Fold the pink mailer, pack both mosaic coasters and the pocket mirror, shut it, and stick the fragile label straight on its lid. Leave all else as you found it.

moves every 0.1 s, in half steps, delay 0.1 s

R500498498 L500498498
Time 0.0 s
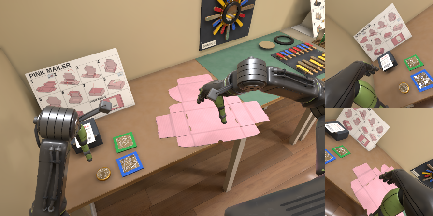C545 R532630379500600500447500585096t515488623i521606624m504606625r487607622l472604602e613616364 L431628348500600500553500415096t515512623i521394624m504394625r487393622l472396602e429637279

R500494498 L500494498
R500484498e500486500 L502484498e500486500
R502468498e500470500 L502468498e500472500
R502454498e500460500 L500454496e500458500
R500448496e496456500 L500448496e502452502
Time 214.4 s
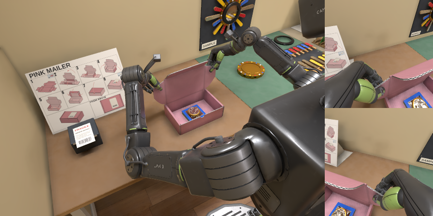C545 R546650467456585470454507588000t515540624i520554625m505553625r488552622l472550609e631641415 L484651437551584515538494408000t516460624i521446625m504448625r488450622l473450609e475645339

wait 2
R502496498498502500500 L502498498500498500500
R503496494496514500500 L503498494498486498500
R503496490494528499500 L507498489496472496500
R505498486492540499500 L511498485493460493500
R506496481490548499500 L513498483493450491500
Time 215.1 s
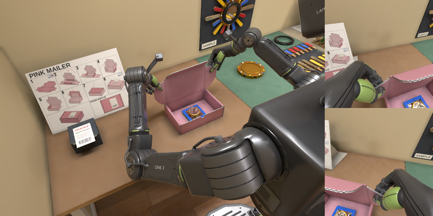C545 R546650466453584473466511594000t515540624i520553625m505553625r487553622l472550609e631642414 L485651436550584521550491414000t516460624i521447625m505448625r488450622l473450609e475646338

R504498478490552501500m500495498r501495498 L515500483493446491500
R504498476490554503500 L517500484493444491500i500507497m500505497r500504498
R502500474490554505500 L521500484497444490500
R502500474493554509500 L522502482501444490500
R499502472495554510500 L522504482505446488500
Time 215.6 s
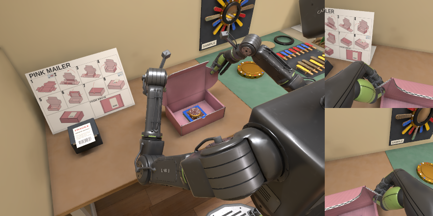C545 R547650461442581492513518597000t515540625i520553625m504553625r487552622l472550609e629648409 L488651433542581541584483449000t515461624i521447625m504448625r487450621l473450609e482652338

R497502472495552512500 L525504484507446487500
R496504472495552514500e467524473 L527506486507446487500
R494504472495552516500e465524471 L527506488509448487500e541518508
R493506470498550520500e465526465 L529508487515448487500e541518504
R491508469502548522500i500494498m500496498r501496498e475524468 L531510489519450486500e550524500
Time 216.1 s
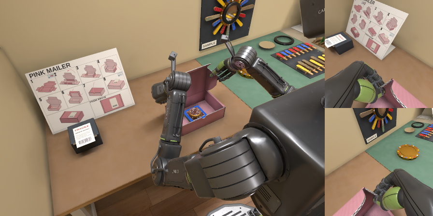C545 R546651456435573520554526580000t515539625i520553625m504554625r487552622l472550609e621655402 L493651430524573564597475492000t516462625i521447624m504447625r487450621l473450609e493659339

R493512465510544525500e494522472 L535516487523454490500i499506498r501503499
R497518464516536527500e507528461 L535520485528462496500
R503524464522520526500t501520492m500494498r501497499e528536449 L534526481534476503500
R505528465530508523500e542542436 L530532479537490509500
R507532467534500521500e556538435 L526536476537498513500
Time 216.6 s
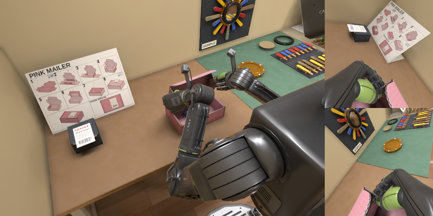C545 R547654449432553551571528565001t515539625i521554625m504555626r488553622l472550609e621662393 L499655425499553585594472519001t516463625i521447625m504446625r487449622l473450609e505666333

R505534469534498521500e563528440 L524538476537502515500
R507534471534494521500e566518450 L520542478537506515500
R508534475534492517500e565510460 L516542480534508517500
R509526483529486507500e560500477 L509534483524514518500
R509516491522482500500e553494483 L501524486514518517500
